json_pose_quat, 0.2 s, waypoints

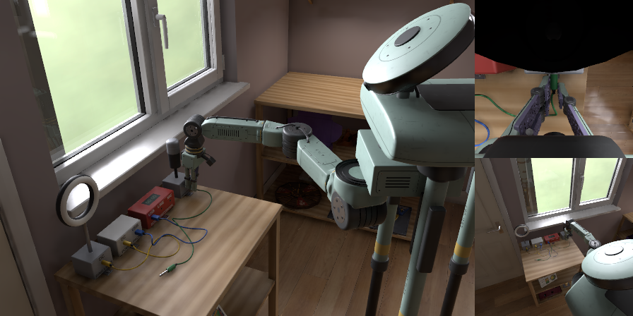R 744 -439 811, 12 -4 -99, -38 -92 0, 12. Base. Camera 456 956 1664, 7 -88 -47, -100 -6 -3
{"arm": {"position": [0.744, -0.439, 0.811], "rotation": [0.010, 0.979, -0.194, 0.063], "gripper": 0.012}, "base": [0.000, 0.000, 0.000]}

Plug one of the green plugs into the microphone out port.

{"arm": {"position": [0.751, -0.442, 0.810], "rotation": [0.012, 0.978, -0.195, 0.068], "gripper": 0.000}}
